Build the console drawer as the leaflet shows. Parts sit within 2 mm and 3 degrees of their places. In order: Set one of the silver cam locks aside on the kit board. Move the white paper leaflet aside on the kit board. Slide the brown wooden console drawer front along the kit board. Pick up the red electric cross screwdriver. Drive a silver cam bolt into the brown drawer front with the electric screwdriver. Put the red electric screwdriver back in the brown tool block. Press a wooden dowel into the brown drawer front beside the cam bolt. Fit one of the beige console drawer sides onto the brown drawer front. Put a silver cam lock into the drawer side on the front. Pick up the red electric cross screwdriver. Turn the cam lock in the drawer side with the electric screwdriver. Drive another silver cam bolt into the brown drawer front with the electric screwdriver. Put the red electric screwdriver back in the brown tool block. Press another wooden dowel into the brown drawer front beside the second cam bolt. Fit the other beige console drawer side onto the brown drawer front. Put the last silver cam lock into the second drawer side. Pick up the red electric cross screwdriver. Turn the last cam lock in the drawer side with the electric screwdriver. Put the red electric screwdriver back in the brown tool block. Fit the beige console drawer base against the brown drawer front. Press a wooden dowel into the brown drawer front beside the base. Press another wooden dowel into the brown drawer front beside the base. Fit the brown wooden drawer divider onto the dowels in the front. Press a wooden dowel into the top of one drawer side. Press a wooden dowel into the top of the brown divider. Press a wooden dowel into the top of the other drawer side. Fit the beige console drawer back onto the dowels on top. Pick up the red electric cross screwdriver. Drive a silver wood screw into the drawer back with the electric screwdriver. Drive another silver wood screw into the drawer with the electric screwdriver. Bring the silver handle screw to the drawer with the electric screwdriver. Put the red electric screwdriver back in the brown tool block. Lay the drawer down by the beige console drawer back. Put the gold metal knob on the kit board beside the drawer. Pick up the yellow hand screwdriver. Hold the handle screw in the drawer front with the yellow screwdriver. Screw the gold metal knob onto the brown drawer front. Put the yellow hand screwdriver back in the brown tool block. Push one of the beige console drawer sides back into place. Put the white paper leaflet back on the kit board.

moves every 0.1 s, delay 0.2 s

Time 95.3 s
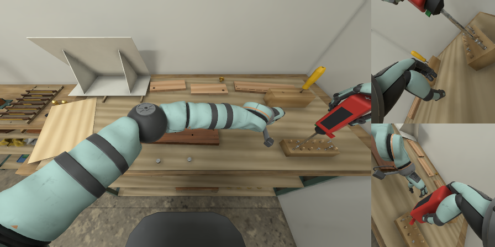C552 R597563307496600500466498594035t510516604i514563605m502564605e632561231 L581601333531590530418542460034t513484605i518438605m504437605e475560298 E500542

hold
R499497498
hold
R499497498
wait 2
R499498499
R499499499
R499499498
R499499498
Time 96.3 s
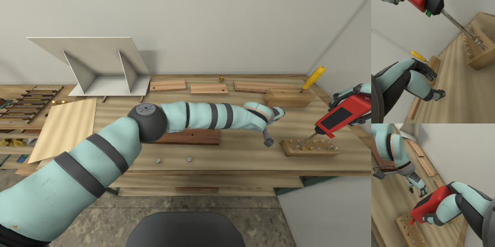C552 R597564307496600501466498594035t510516604i514563605m502564605e632561231 L581601333531590530418542460034t513484605i518438605m504437605e475560298 E500542

R499500499
R499501499
R499501499
R499502499
